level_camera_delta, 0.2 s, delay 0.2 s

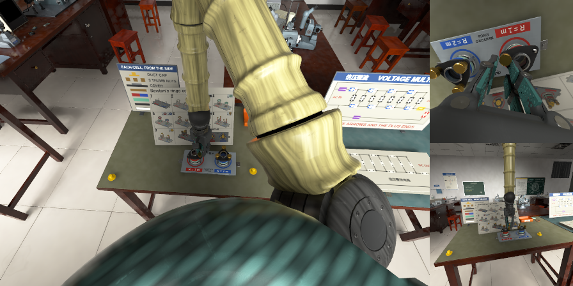R -59 750 513, 0 100 -1, -85 0 53, 23. Base. Head -38 54. Camera 834, 0 81 59, 100 0 0

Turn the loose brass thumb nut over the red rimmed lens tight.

R475499468500500499500 B500500500
